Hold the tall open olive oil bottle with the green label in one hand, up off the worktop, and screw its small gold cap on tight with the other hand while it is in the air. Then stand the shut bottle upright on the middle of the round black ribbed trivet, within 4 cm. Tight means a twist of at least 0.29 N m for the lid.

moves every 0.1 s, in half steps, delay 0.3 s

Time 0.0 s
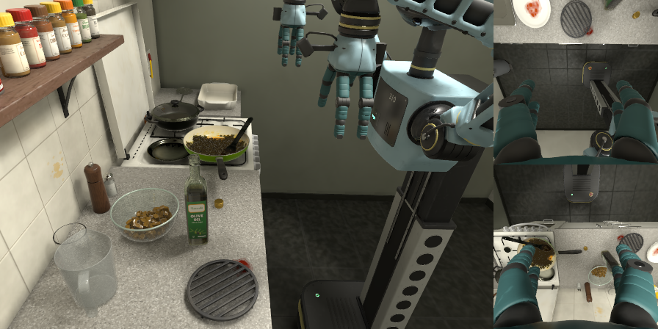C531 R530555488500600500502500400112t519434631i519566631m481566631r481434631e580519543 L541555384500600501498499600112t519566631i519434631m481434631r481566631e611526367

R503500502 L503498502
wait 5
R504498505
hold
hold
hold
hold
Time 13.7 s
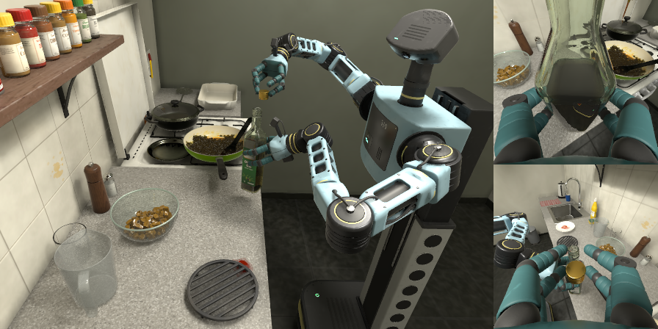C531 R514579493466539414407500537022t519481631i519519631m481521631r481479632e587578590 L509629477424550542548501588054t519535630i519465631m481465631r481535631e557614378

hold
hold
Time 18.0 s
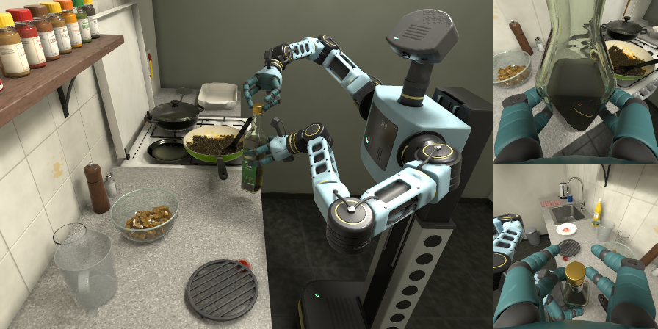C531 R509585475468539414406500535044t519470631i519530631m481521629r481478629e576570581 L509629476424550542548501588054t519535630i519465631m481465631r481535631e557614378

R502502494536486490500m500497500r500503500
R501500491558474486500m500498500r500502500e463444426
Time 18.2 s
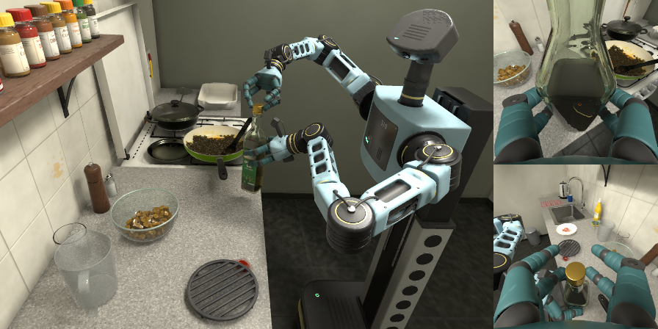C531 R509585475468540414406500535044t519470631i519530631m481522629r481478629e576569581 L509629476424550542548501588054t519535630i519465631m481465631r481535631e557614378

R500500490572464486500m500500501r500501501e451434394
R501500491581454487500m500501501r500499501e443436370 L504494498503500499500
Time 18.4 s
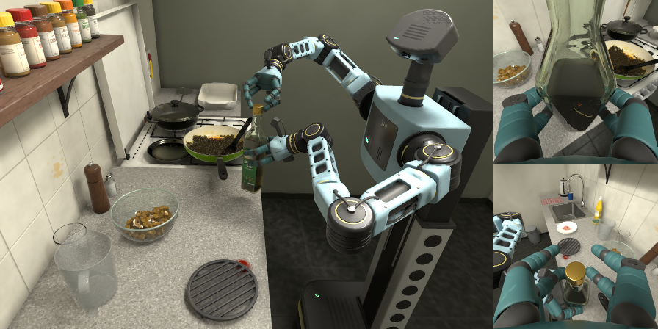C531 R509586475470545416406500533044t519470631i519530631m481522629r481478629e575567578 L509629476424550542548501588054t519535630i519465631m481465631r481535631e557614378

R503500492582448493500m500502501r500498501e445446354
R504502493582442500500m500503501r500497501
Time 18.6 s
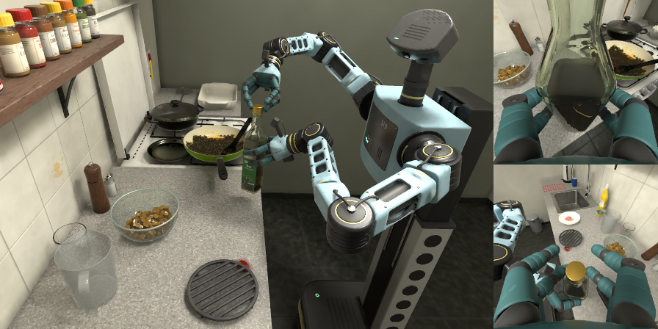C531 R509587475479560423403499525044t519470631i519530631m481523629r481477629e571562571 L509629476424550541548501588054t518535630i519465631m481465631r481535631e557614378

R506504495580436506500m500506501r500495501 L506496499
R505506496574436512500r500495501
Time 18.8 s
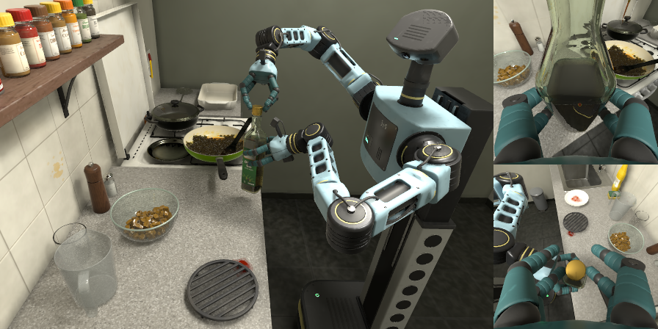C531 R509587475491577437401498511044t519470631i519530631m481523630r481476630e566557560 L509629476424550542548500588054t519535630i519465631m481465631r481535631e557614378

R507508497568436514500m500504500r500496500
R506508499555448515500
